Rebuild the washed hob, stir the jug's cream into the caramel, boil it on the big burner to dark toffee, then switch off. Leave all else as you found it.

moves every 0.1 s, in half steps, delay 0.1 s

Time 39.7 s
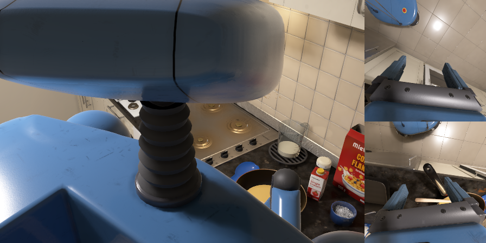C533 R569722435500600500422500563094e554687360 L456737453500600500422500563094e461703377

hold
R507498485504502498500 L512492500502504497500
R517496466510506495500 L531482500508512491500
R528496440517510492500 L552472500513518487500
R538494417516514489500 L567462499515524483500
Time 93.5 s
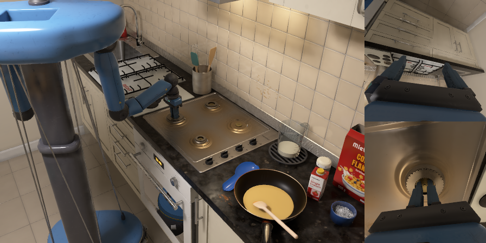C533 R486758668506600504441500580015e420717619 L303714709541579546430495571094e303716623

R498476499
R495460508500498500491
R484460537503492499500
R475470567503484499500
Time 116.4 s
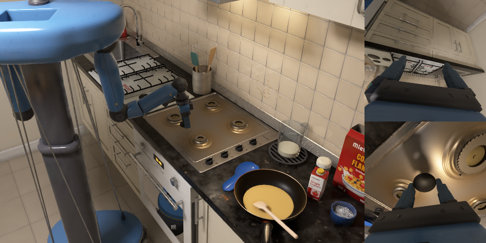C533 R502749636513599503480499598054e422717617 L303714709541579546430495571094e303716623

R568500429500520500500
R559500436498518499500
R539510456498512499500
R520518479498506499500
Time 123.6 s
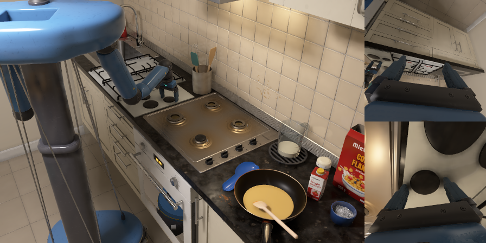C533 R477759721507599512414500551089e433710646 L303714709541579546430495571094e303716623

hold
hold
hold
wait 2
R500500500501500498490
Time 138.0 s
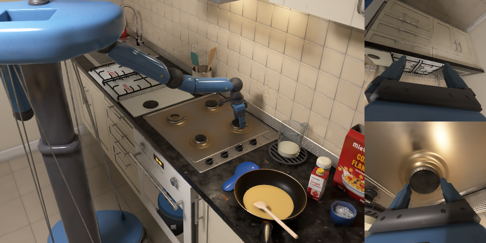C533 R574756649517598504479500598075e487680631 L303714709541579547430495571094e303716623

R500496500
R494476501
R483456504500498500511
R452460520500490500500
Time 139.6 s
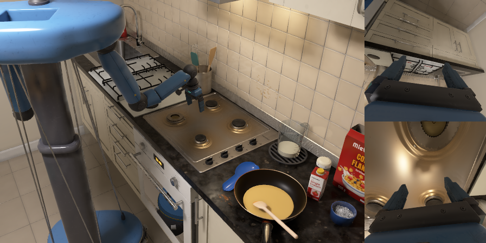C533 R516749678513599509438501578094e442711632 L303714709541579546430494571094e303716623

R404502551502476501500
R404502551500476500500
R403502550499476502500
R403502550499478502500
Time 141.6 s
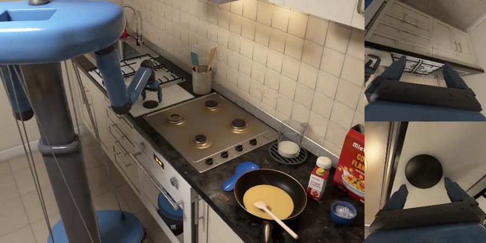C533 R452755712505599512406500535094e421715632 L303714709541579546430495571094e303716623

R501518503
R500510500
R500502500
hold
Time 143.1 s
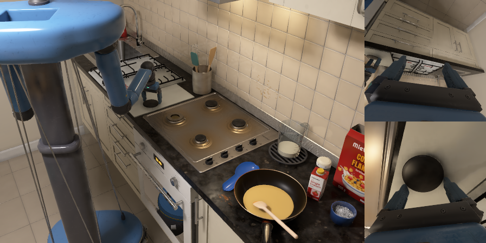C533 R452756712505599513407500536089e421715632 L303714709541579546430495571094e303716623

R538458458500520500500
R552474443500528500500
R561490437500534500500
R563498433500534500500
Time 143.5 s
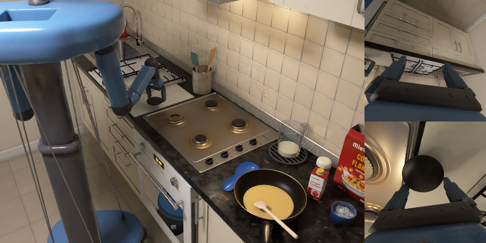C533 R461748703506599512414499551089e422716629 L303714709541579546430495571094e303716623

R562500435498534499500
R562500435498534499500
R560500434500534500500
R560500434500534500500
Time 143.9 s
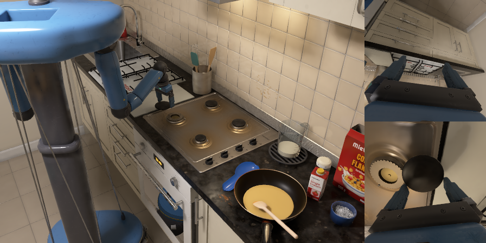C533 R474748690509599510428499569089e422716624 L303714709541579547430495571094e303716623

R562498435498534499500
R560500438498532499500
R551502445498528499500
R535510463498520499500
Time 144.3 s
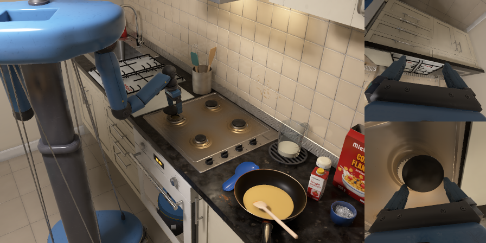C533 R487749676511599508448499585089e423716622 L303714709541579547430495571094e303716623

R518518483
R505514496500502500500
hold
R498498499
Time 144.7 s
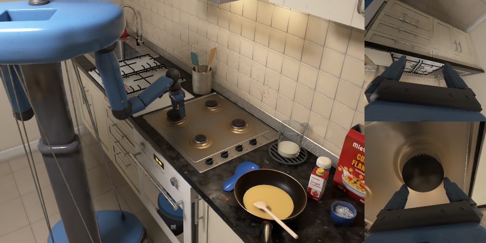C533 R492752671512599506456499590089e423716622 L303714709541579546430495571094e303716623

hold
hold
hold
R500508500
R500514500
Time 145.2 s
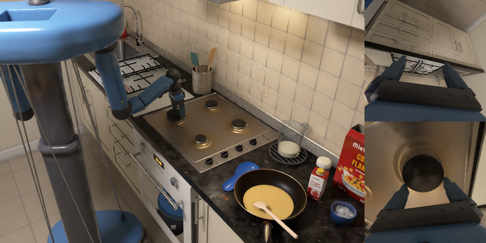C533 R492752670512599506456499590089e423716622 L303714709541579547430494571094e303716623

R498514499
R500512500
R500512500
R500510500
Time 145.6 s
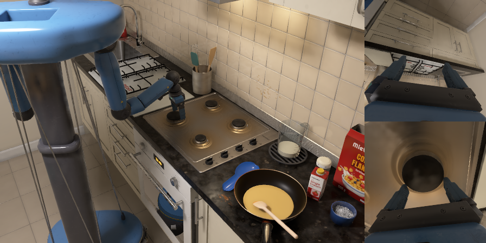C533 R492755670512599506456499590089e422717621 L303714709541579546430495571094e303716623

hold
hold
hold
R500504500500500500510 L511512516494500506462
R498500499 L522526533485498512500
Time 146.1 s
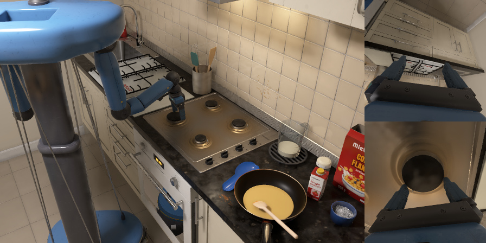C533 R492756670512599506456500590089e422717621 L303714709541579547430495571094e303716623

R496480500 L531538548479498518500
R491456504500498500490 L537544558476496520500
R468446518500486500490 L541548563473496521500
R447454533497474501462 L539548562472496522500
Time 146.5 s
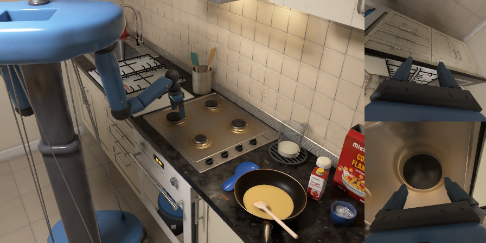C533 R491751671512599506455500589094e422717621 L310722719530589535429496570057e304714633

R436474542497466501500 L537546561473496523500
R431490549497464501500 L539546562473498523500
R429496550497462501500 L538544559475498522500
R430498551497462501500 L536540556478496519500
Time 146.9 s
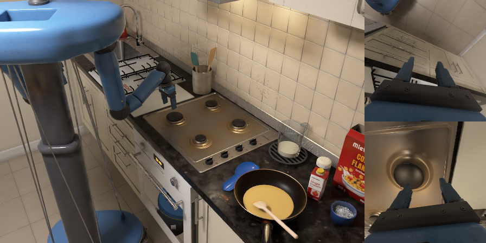C533 R479745678511599507438501579071e420717621 L317732731515597517428499569056e309708651

R430498551499462502500 L527530543483498515500
R430498551500462500500 L516520527488498511500
R430496548500462500500 L507508511
R430496548499462502500 L501502503500500500500
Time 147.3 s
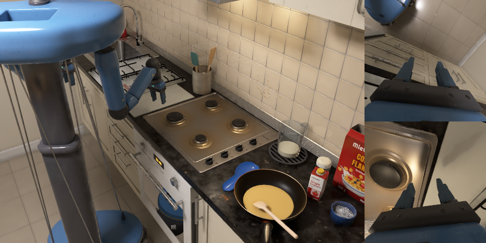C533 R462744691509599508416503555056e419717622 L325741742500600500427500568056e314700665

R429496550500462500500 L498500499
R430496551501462498500
R430498551500462500500
R432498552502464501500
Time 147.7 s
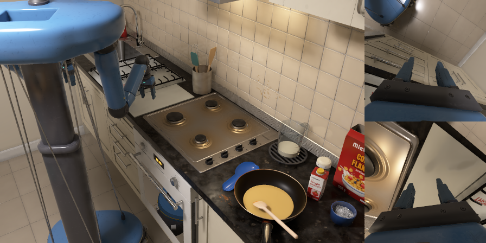C533 R446743701507599510404504528056e419716626 L325741743500600500427500568056e315699665

R431498549500464500500
R431496549497462501500
R431496549497462501500
R431496549497462501500
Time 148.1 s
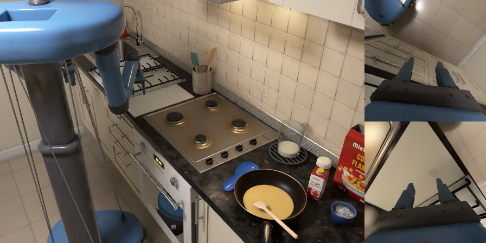C533 R431743713505599510400505500056e418715634 L325741743500600500427500568056e315699665

R431496549497462501500
R431496549494464501500
R431496549493464500500
R431496549493462500500
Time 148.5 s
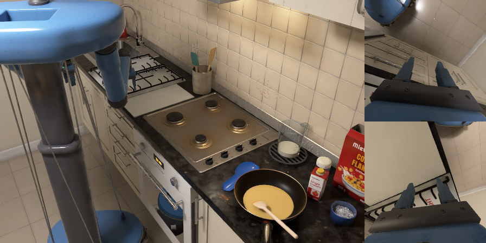C533 R416742724502600508404504471056e415712644 L325741743500600500427500568056e315699665

R431496549493462500500
R430496548493462500500
R431496549494464501500
R435496547497466501500
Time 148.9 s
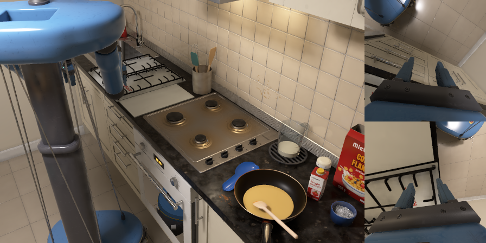C533 R402742733501600502415502447056e410707658 L325741743500600500427500568056e315699665

R448498538499472502500
R462498526499480502500
R481498512502488501500
R496498502502496501500
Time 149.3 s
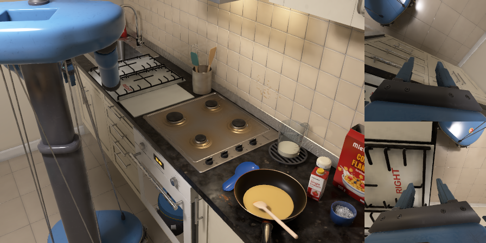C533 R388742743500600499431500428056e405701667 L325741743500600500427500568056e315699665

L501498498
hold
hold
B501502498
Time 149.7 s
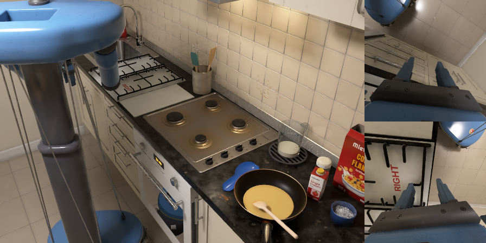C533 R388741743500600500432500426056e404700667 L325741743500600500427500568056e315699665

B504506493
B507510488
B510514484
B513518480
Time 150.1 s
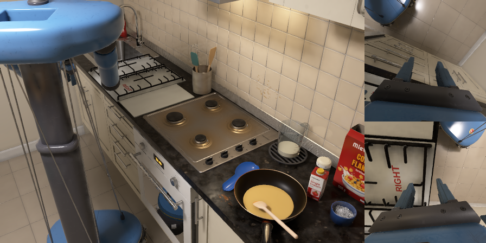C533 R389741744500600500431500428056e403700668 L326740745500600501428499569056e314699668

B516522476
B519525471
B521528467
B523531463
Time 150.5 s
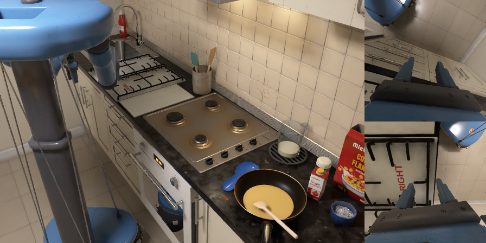C533 R390741748500600500426500433056e399700671 L327741754500600501433500574056e310699678

B525534460
B528536457
B530539454
B531541452
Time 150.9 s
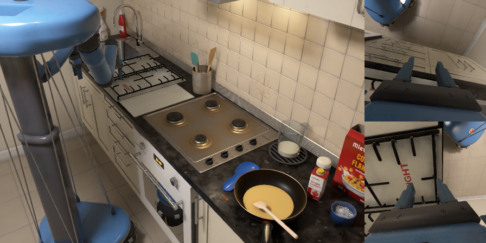C533 R393741754500600500419500441056e393700677 L331741766500600501441500581056e305699694

B532542450
B534544447
B535545446
B536546445
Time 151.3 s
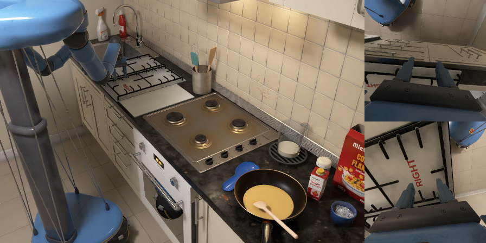C533 R399741762500600500410500456056e387700685 L340741785500600500456500590056e303699716

B536547445
B537547444
B537547444
B536546444
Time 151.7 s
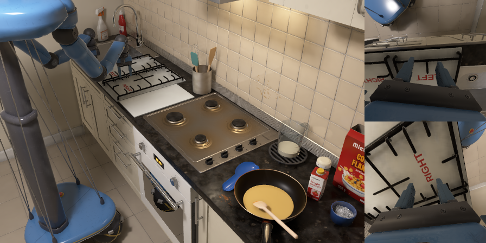C533 R407741770500600500404500472056e382700696 L352741802500600500472500596056e304699741

B535546445
B534545447
B533543449
B532541451
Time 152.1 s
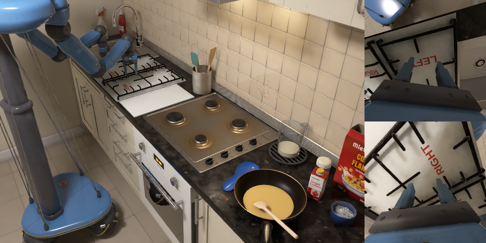C533 R414741775500600500401500487056e378700707 L365741814500600500487500599056e309699764

B531540453
B528538455
B526535458
B524532462
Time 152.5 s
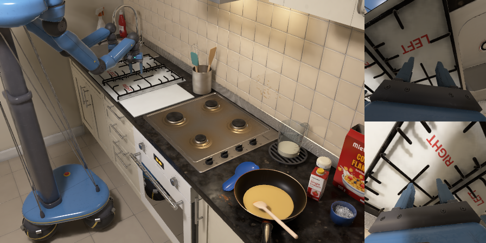C533 R423741779500600500400500504056e376700717 L382741826500600500504500600056e316699784

B522529466
B519526469
B517523473
B514519478
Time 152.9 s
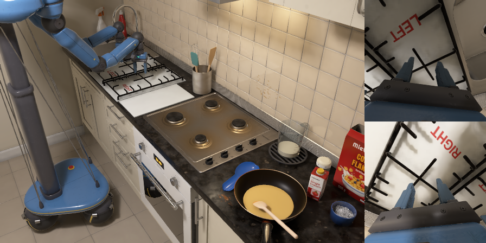C533 R430741781500600500401500515056e376700724 L394741832500600500515500599056e324699797

B511515482
B508512486
B505508491
B502504496
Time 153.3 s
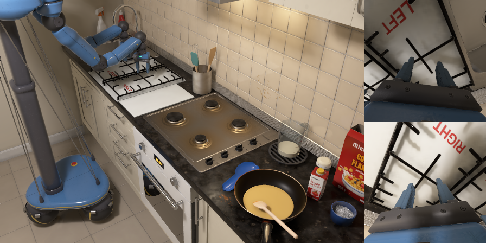C533 R433742782500600500402500520056e376700728 L400741835500600500520500598056e329699804

hold
hold
hold
hold
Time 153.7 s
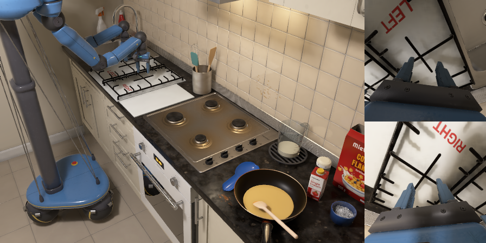C533 R434741781500600500402500521056e376700728 L401741835500600500521500598056e329699805

hold
R498518492 L496520491500502500500
R495538482500502500500 L496540481500504500500
R496546483 L496548483
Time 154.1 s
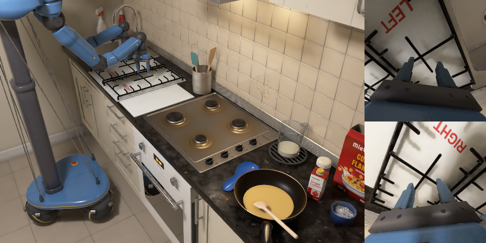C533 R434743781500600500402500521056e376701728 L401743835500600500522500598056e328700804

R498544492 L499546490
R499540497 L499542494
R499534502 L500534500
R499520502 L501520503
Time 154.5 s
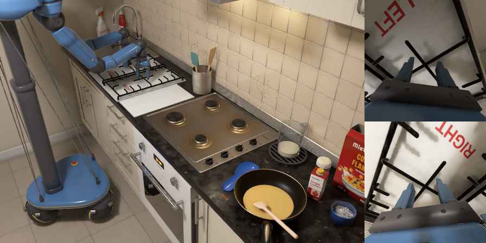C533 R433752778500600500402500522056e374703725 L400752832500600500523500597056e326702802

hold
hold
R500498500500500500470 L498498499500500500470
hold
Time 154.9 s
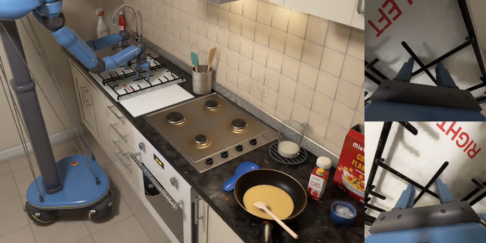C533 R433756779500600500402500522056e374703725 L400756832500600500523500597056e326702802

hold
hold
hold
hold
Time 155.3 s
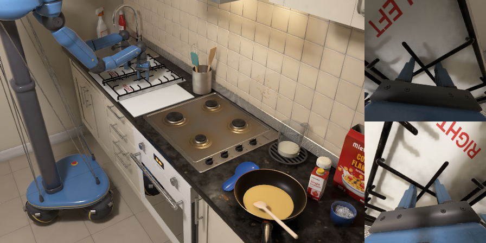C533 R433756779500600500402500522041e374703725 L400756832500600500523500597044e326702802

hold
hold
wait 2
R500478500 L500478500
R498458499 L498458499
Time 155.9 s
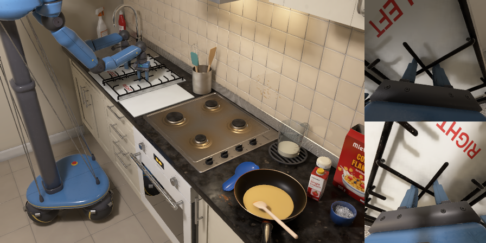C533 R433756779500600500402500522039e374703725 L400756832500600500523500597039e326702802

R489442495501500498500 L491442492
R474436486 L474436481
R453452473502500497500 L455452467502500497500
R441476466503500495500 L443476459503500495500
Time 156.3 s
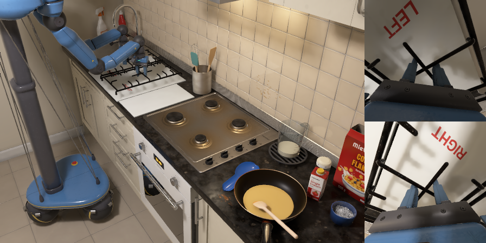C533 R430745777500600500402500522039e372704724 L397745830500600500523500597039e325703802

R448490470500500496500 L449492465502500497500
R465492480501500498500 L465492476499500497500
R484494492 L484494488
hold
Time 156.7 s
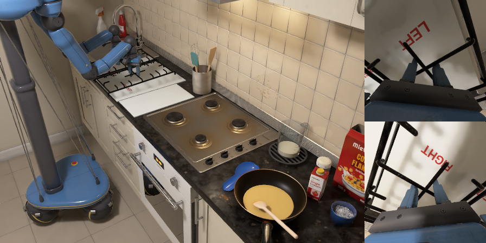C533 R420744771503600502403503522039e364709718 L388744823503600502523498597039e315709796

hold
hold
hold
hold
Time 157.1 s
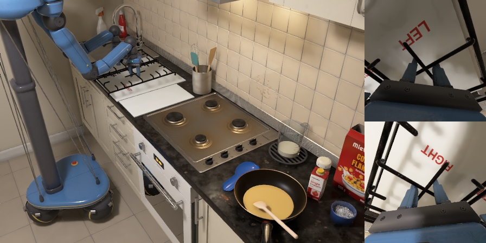C533 R421744772502600502402502522039e364710718 L388744824503600501523498597039e314709796

R495490497 L495490497
R493490496 L493490496
R493490496 L493490496
hold
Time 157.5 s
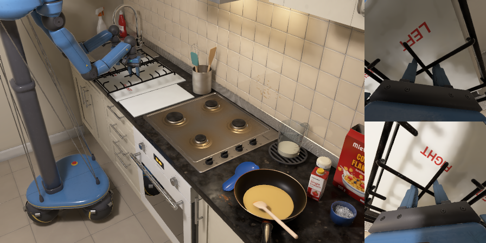C533 R420744771503600502403502522039e363710717 L387744823503600501523498597039e314709796

hold
hold
B500498500
B500495500
B500490500
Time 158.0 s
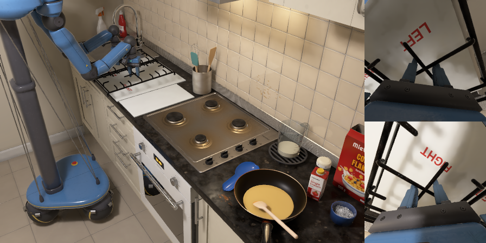C533 R420744771503600502403502522039e363710717 L387744823503600501523498597039e314709796

B500484500
B500479500
B500474500
B499469500
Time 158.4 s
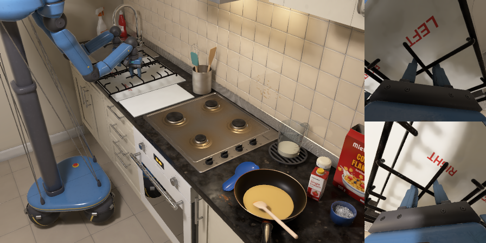C533 R423744766503600502402502522039e367710712 L390744818503600501523498597039e317709790

B499465500
B500462501
L498492496 B500458501
B500453500
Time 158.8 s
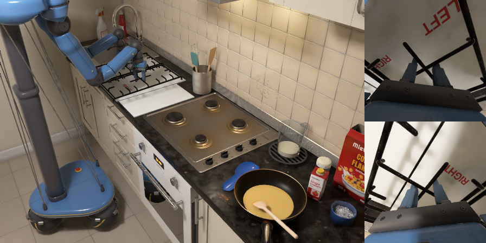C533 R433744751503600502402502522039e375710699 L400744803503600501522498597039e325709778

B500450500
B500447500
B500444500
B500442500
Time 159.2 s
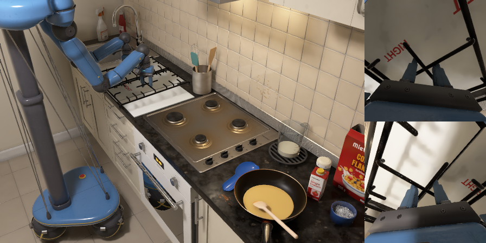C533 R445744732503600502402502522039e387710681 L412744784503600501522498597039e337709759

R497492498 B499440501
B499438501
B500437501
B500436500
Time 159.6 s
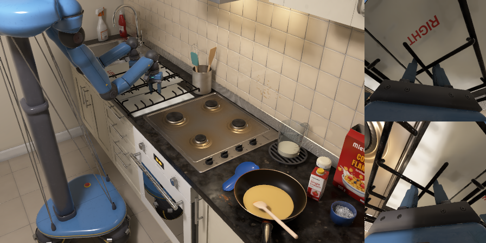C533 R457744712503600502402502522039e401710658 L425744764503600501522498597039e351709737

B500436500
B500436500
B500436501
B499437501
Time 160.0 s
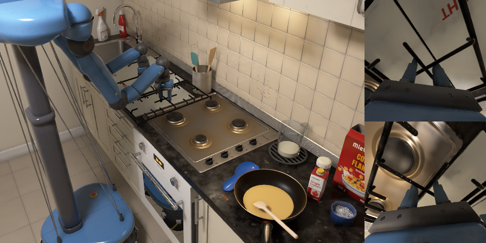C533 R473744688503600502402502522039e417710634 L440744740503600501522498597039e367709713

B499438500
B500440500
B500442500
B500445501
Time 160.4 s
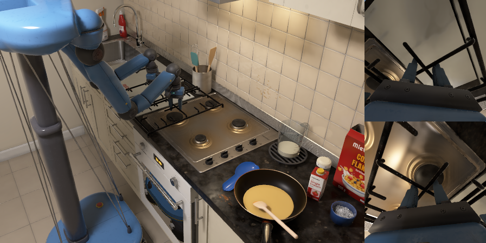C533 R490744662503600502402502522039e432710611 L457744714503600502522498598039e382709689

B500447500
B500450500
B499454500
B499458501
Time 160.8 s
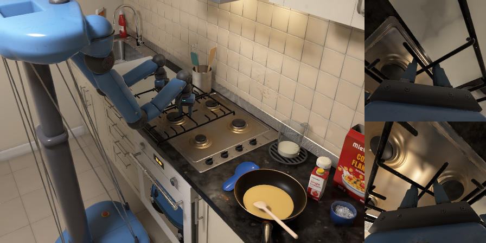C533 R503744643503600502402502522039e445710591 L470744695503600502522498598039e395709670

B500462501
B500466500
B500470500
B500475500
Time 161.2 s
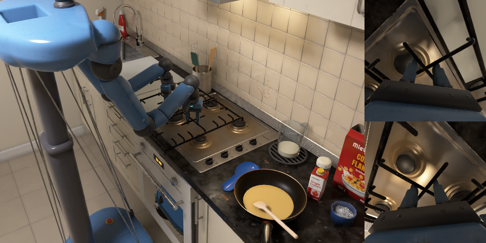C533 R511744629503600502402502521039e454710577 L478744681503600502522498598039e404709655

B500480500
B500485500
B500490500
B500495500
